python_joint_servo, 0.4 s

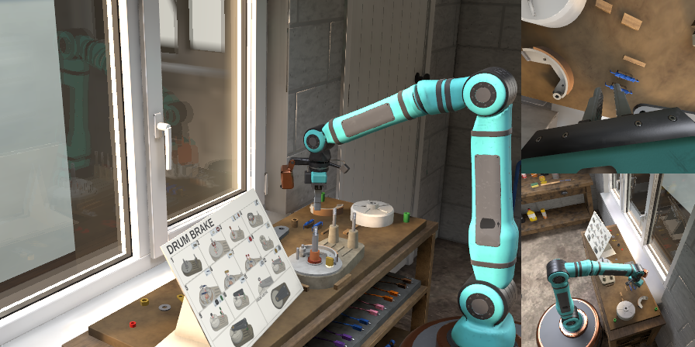R joints -1 1 116 1 63 -32, 629 11 798, 0 1 -100, -55 84 1, 21. Base. Camera -383 1784 1564, 54 -78 -31, -82 -57 1
arm.servo_j([-0.016, 0.021, 2.023, 0.009, 1.096, -0.567])
arm.gripper.move(0.021)
base.move(0.000, 0.000, 0.000)

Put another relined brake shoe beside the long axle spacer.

arm.servo_j([0.138, 0.043, 2.017, 0.003, 1.076, -0.870])
